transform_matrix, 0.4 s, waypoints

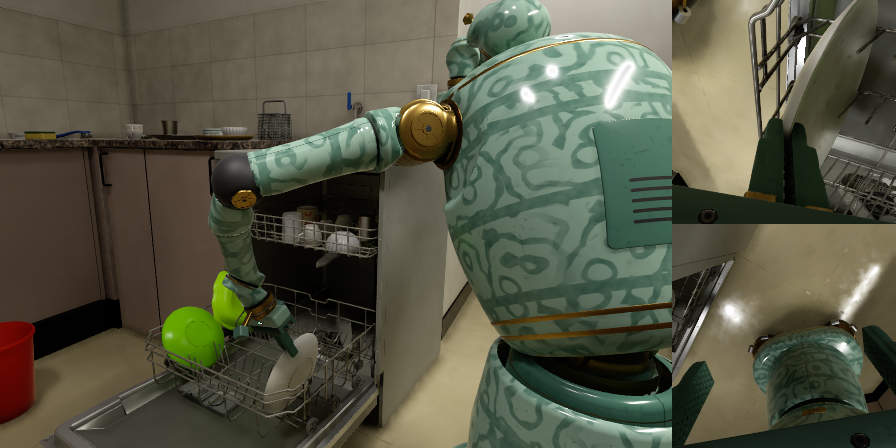R 475 3 726, 0 0 -100, 0 -100 0, 110. L 376 451 252, 2 -48 -88, 80 53 -27, 3. Camera -500 536 743, 95 -21 -21, -21 -98 0
right matrix: 1.000 0.001 -0.001 0.475 0.001 -1.000 -0.001 0.003 -0.001 0.001 -1.000 0.726; gripper: 0.110
left matrix: -0.597 0.802 0.024 0.376 0.699 0.534 -0.475 0.451 -0.394 -0.267 -0.880 0.252; gripper: 0.003

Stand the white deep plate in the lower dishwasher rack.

right matrix: 1.000 0.001 -0.001 0.476 0.001 -1.000 -0.001 0.003 -0.001 0.001 -1.000 0.727
left matrix: -0.596 0.803 0.025 0.377 0.700 0.534 -0.475 0.452 -0.395 -0.266 -0.880 0.246; gripper: 0.000
